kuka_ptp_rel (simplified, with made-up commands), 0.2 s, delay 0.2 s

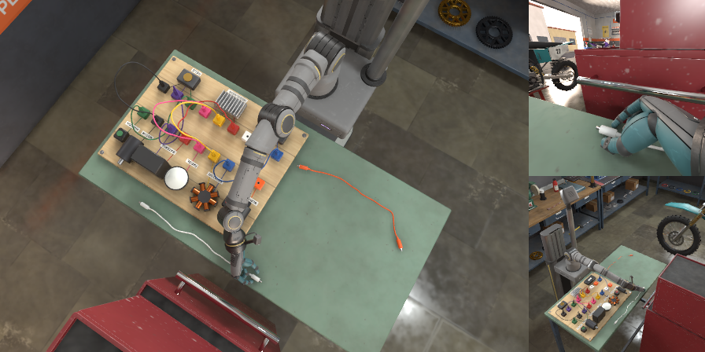R joints 6 83 31 29 22 34 -11, 731 166 -4, 0 71 -71, 100 0 0, 12, tips 14 22 105, 13 56 105, 5 37 62. Torso joints 531. Base. Camera 685 172 1159, -20 -12 -97, -53 85 0

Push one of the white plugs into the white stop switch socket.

PTP_REL {A1 -0.02, A2 0.02, A3 -0.01, A4 -0.06, A5 0.00, A6 0.03, A7 0.02}
GRIP(1.6)
SET_thumb({thumb_x 0.2, thumb_y 2.7, thumb_z 0.1})
SET_index({index_x 0.1, index_y -2.7, index_z 0.3})
